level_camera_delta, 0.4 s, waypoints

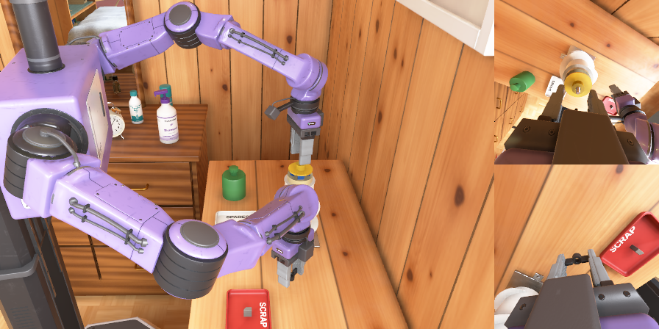R 103 743 715, 0 100 0, -68 0 -73, 43. L 134 536 921, 0 100 0, 27 0 -96, 46. Camera 795, 0 52 85, 100 0 0

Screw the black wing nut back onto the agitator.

R508350551499455500490 L419490587500500500504
